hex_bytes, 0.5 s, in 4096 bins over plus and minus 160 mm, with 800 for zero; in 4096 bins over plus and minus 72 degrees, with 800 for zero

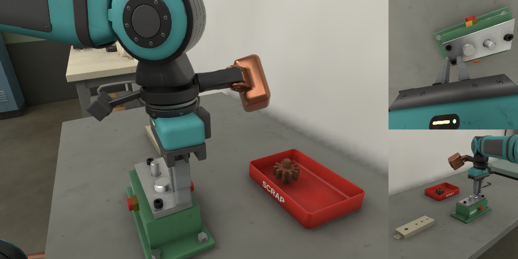R -35 231 305, 0 100 0, -31 0 95, 19. Camera 323, -3 42 91, 100 7 0

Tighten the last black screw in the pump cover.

7F68017FD7F9802192D47
